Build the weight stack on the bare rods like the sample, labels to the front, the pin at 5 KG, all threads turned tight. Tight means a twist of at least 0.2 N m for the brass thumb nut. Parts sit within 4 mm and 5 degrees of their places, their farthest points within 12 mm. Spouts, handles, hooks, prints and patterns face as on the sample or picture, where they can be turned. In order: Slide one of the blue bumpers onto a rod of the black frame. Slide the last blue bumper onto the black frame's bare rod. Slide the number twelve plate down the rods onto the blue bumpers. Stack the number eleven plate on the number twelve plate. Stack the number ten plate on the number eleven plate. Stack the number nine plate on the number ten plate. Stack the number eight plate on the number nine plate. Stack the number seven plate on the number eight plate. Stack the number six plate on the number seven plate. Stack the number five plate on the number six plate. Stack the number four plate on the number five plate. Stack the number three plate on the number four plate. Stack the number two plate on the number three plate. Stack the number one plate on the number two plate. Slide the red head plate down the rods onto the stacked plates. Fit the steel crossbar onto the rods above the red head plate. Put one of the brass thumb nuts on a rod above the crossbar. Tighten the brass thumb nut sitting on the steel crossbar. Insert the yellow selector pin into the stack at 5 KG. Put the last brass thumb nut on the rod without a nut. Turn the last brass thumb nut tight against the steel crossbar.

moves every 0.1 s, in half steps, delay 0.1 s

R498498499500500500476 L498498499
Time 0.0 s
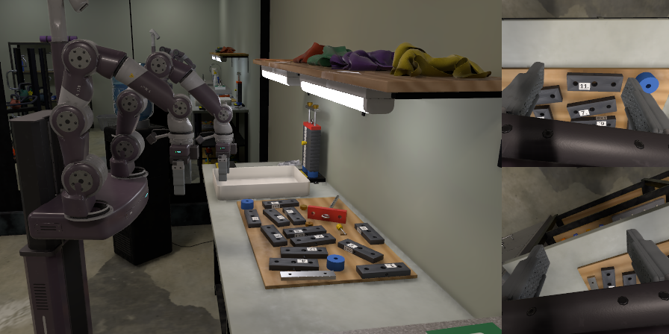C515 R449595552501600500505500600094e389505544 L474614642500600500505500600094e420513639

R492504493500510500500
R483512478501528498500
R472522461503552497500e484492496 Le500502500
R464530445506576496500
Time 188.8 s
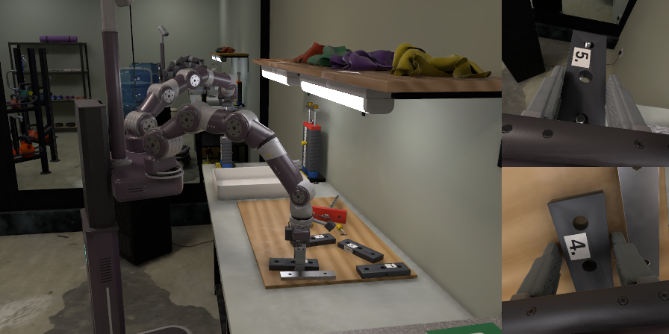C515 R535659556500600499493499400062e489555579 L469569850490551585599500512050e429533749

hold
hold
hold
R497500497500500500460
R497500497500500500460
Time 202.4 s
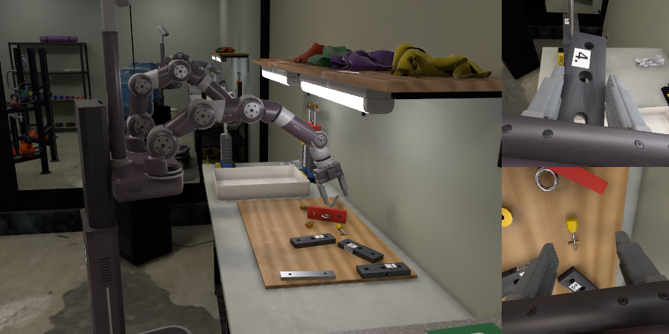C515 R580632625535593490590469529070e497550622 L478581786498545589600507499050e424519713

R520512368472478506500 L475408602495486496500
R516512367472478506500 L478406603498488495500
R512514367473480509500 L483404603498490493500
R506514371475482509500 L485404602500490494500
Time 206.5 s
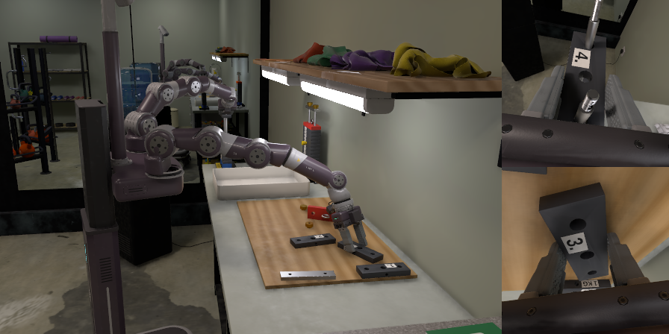C515 R587656581531590469581492558051e503582605 L469589850489550586599500513050e431544750

R494474498 L500586494
R496450499 L500560494
R499434497 L500536496
R498432499 L500524496
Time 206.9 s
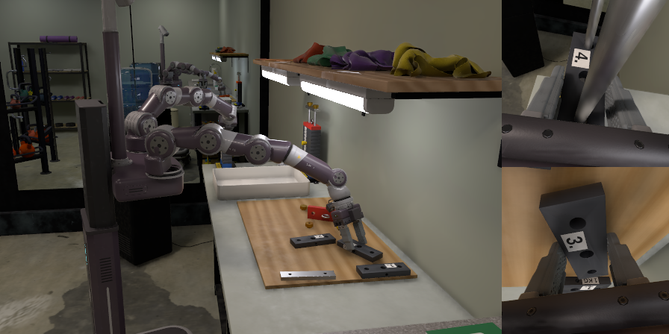C515 R586651581530590470581492558050e503575604 L469607850489550586599500513050e432553751

R498452499 L500510496
hold
hold
hold
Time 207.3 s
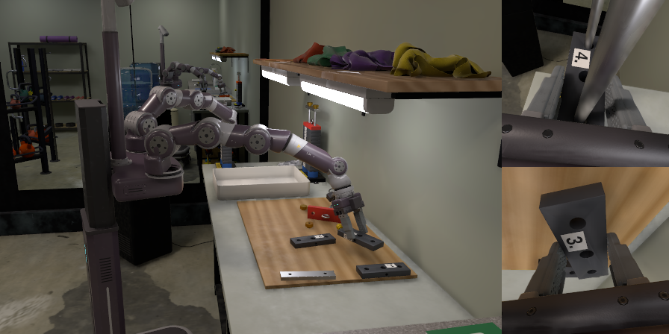C515 R586645581530590470581492558050e503571605 L469610850489549586599500513050e433555752

hold
hold
R498490499499500497500
R500490500
hold
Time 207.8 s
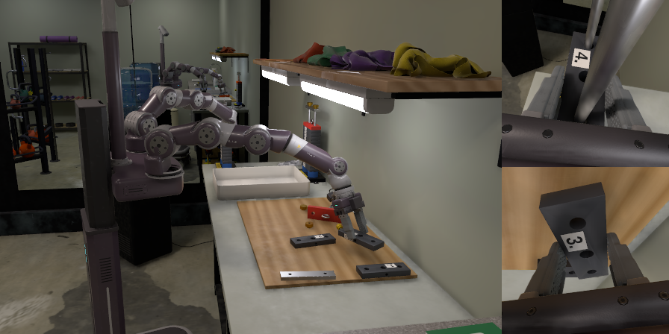C515 R586645581531590469581492558050e503571605 L469610850489549586599500513050e433555752

hold
hold
L497494497502500501500
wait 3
L497494497
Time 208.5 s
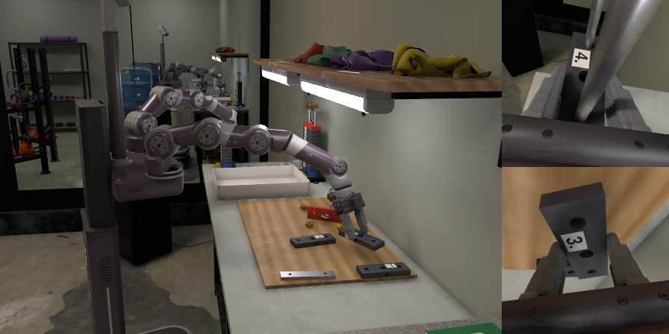C515 R587645581531590469581492558050e503571605 L469610850489549586599500513050e433555751

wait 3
R497492503 L497494497502500501515
R494486519503502497500 L499496497498500499500
R495480541507506494500
R495472567509510493500
R492468590514512493500 L494502498
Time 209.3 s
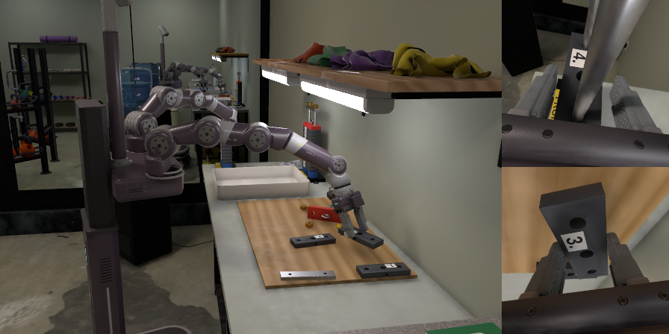C515 R587643587532590472583488555050e502566608 L469609849489550586599500513065e433555752

R491462604516512491500 L497496481
R487460609517514490500 L500488457
R482460611519516490500 L504478424
R479460612520516493500 L507472395502502501519
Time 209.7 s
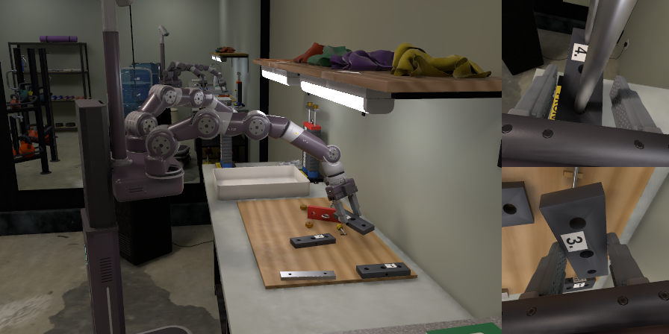C515 R585637609535592480587477544050e500556618 L470608843489550586599500513065e433549746

R475460613521516495500 L505468379505502504500
R471460611522516494500 L505466375508504507500
R466458611521516495500 L505468375511506511500
R465458611521516495500 L505472373515508512500
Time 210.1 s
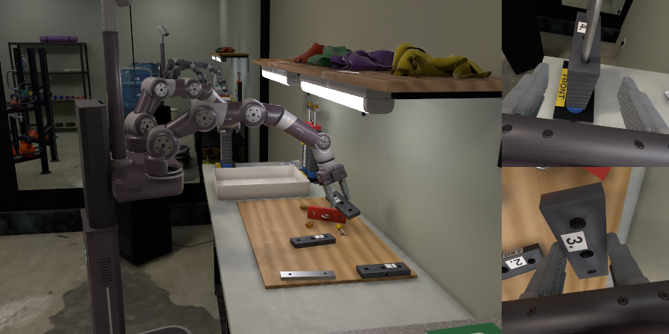C515 R579631633536593491590468529050e495548627 L473601818490545589600502510084e431537730

R461458609520518497500 L510476373520510510500
R455458607520518499500 L515480375522512509500
R450456605522516500500 L522482373523514507500
R446458603522516500500 L527484373525516503500
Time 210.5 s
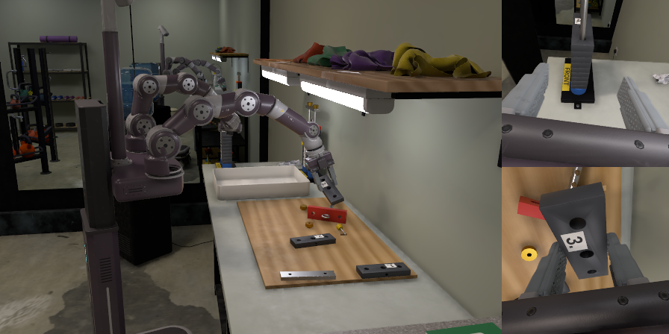C515 R571623656536593500593464511050e489540635 L476597791496531595600509502084e430534714

R443456600521518502500 L531484373528516500500
R439456599522518504500 L535486374529518498500
R436456597521518506500 L539490374527520496500
R433456594520518508500 L541492374526520493500
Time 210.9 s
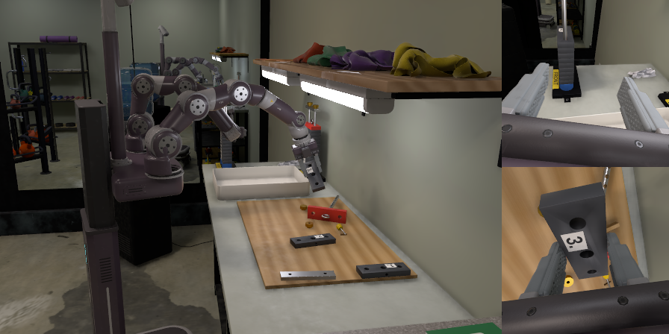C515 R559616677534594511594467493050e481534642 L484594765508512599599510491084e433538701

R430454590520518508500 L544494373525522491500
R426454589520518508500 L542498373526524489500
R421454585518518509500 L540502372524524488500
R418452582518518509500 L540506372524524488500
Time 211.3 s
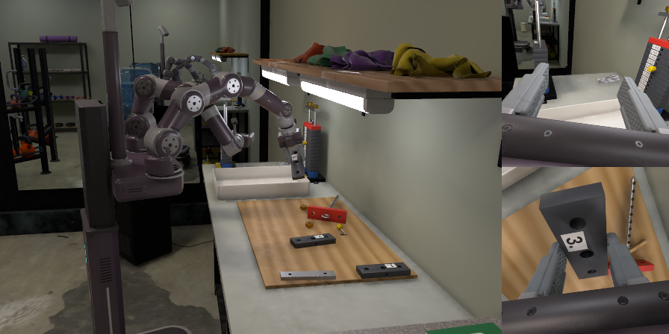C515 R543608696529593520594476476050e473528648 L494594738524493597597506476084e437546687

R418454577519518512500 L540510372523524485500
R417454573518516514500 L540514378521526485500
R420458565516516513500 L546512417516524487500
R426460557513514511500 L549504464513518490500
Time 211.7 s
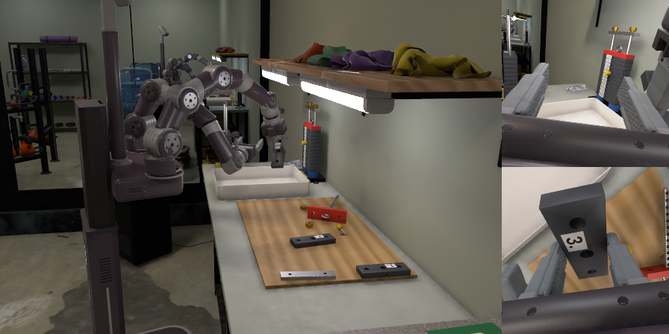C515 R527600711523593529592488462050e464522651 L503596713538475589592501462082e441559676

R439468545509512510500 L543496504509512495500
R457474532509508506500 L528494528
R476484516506504502500 L513494522
R490488503 L502496507500500500500
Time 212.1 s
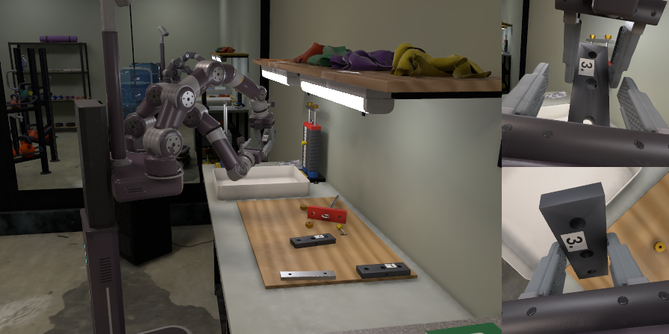C515 R515595720520592533589497455050e460520652 L512596714543470585589500455084e444562678

hold
hold
R498492499502500501500
hold
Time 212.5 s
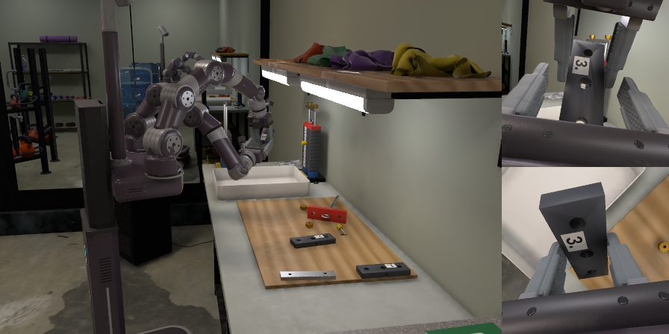C515 R515595720520592534589498455050e460520652 L512596714543470585589500455084e444562679

L496500500
L497502503
hold
hold
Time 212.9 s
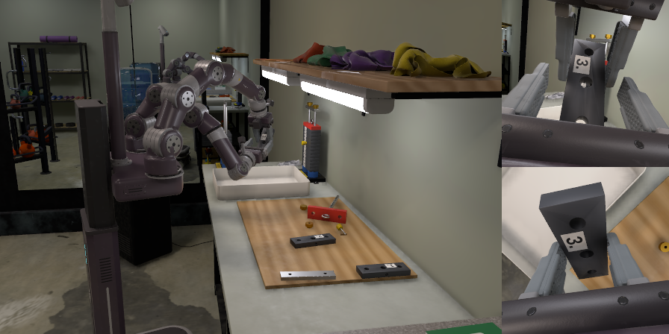C515 R515595720519592534589498455050e460520652 L512596715543470585589500455084e444562679

hold
L499500502500500500482
L504504506498500499500
L505508509
L506506507
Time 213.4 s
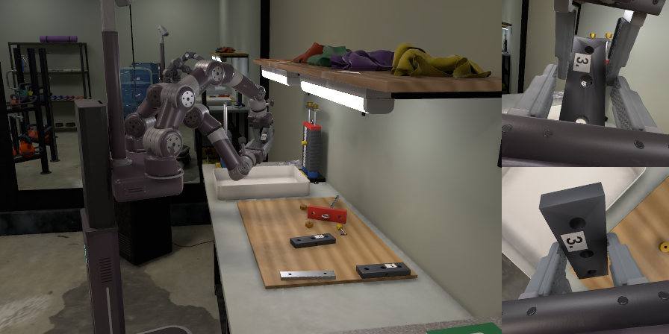C515 R515595720519592534589498455050e460520652 L513597716543470585589500455066e445563679

L503502503
hold
hold
L496498499500500500460
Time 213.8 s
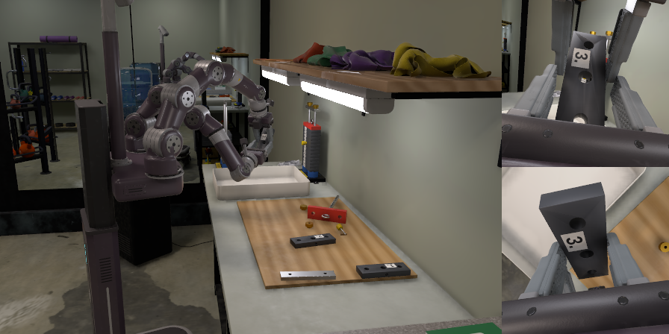C515 R515595720519592534589498455050e460520652 L514598717543470585589500455066e446564680

L496498499500500500460
L496498499498502499460
R496492499 L496496499498500499460
L496496499500500500460
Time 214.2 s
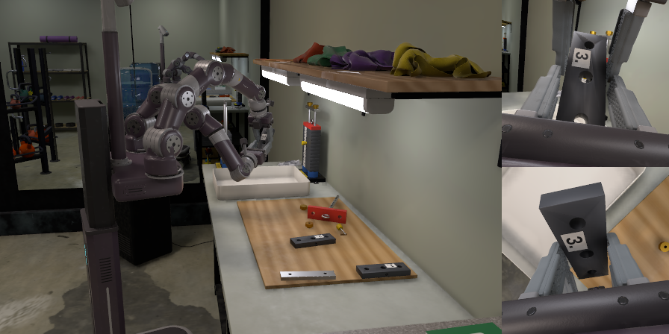C515 R515595720519592533589498454050e460520652 L514598717543471585589499455057e445564680

hold
L498498499
hold
hold
hold
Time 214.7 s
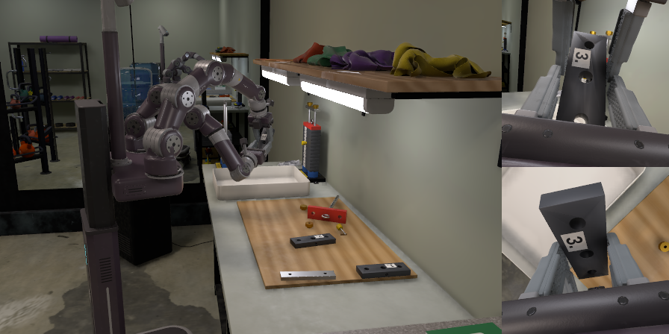C515 R515595720519592534589498454050e460520652 L514598717543471585589500455057e445564680

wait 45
L496498499500500500510
L496498499500500500509
hold
hold
hold
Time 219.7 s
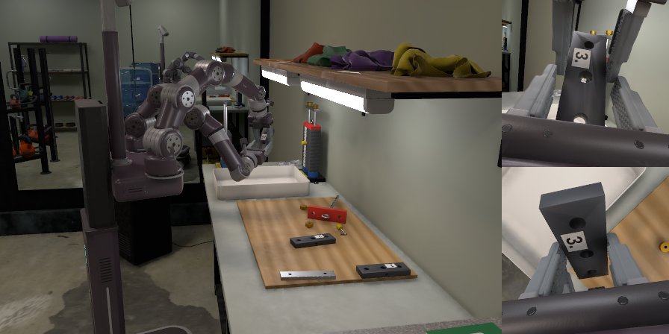C515 R515595720519592534589498455050e460520652 L514598717543471585589500455066e445564680

hold
L498496499
L497494497500502500460
L497496497500502500460
L496496499501500498460
L496498499501500498460
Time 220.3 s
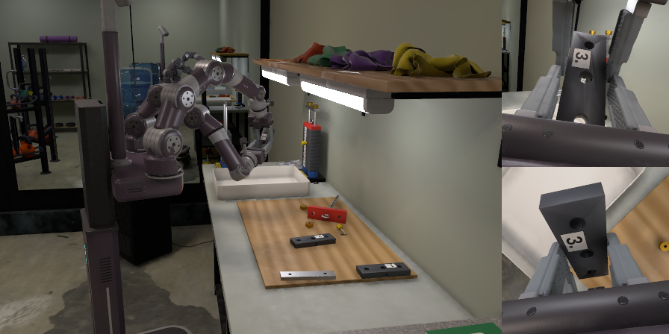C515 R515595720519592534589498454050e460520652 L514598716543471585589500455057e445563680

L496496499500500500460
hold
hold
hold
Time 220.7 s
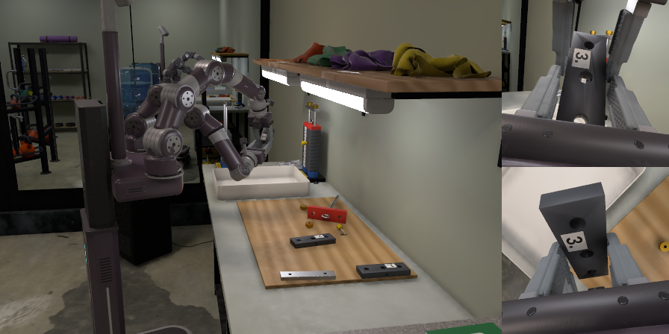C515 R515595720519592534589498454050e460520652 L513598717543471586589500455057e445563680

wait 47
L499498497501500498510
L499498497501500498509
hold
hold
hold
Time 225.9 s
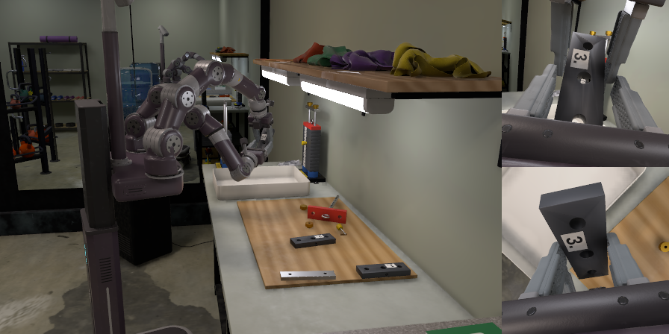C515 R515595720519592534589498455050e460520652 L514598716543470585589499455066e445564679

hold
L494496500500502500500
L494496500500502500460
L494496498500500500460
L496498499500500500460
